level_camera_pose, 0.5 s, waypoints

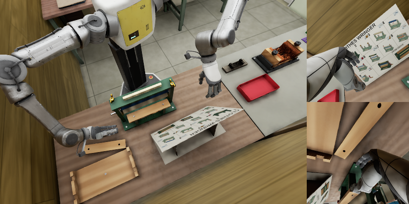R -251 774 206, 93 23 27, -30 92 26, 66, tips 12 10 134, 25 92 135, 6 92 135, -11 93 131. L 230 630 380, 1 100 -2, -38 3 92, 67, tips 12 -10 134, 25 -93 136, 7 -92 135, -12 -93 131. Base. Camera 1687, -4 90 44, 100 5 0
R437694302593523527470592526066t500500500i500500500m500500500r500500500 L557658345501600498462503592067t500500500i500500500m500500500r500500500 B500500500

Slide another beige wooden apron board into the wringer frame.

R430696296588546510455577545067 L563658348501600500461500592067
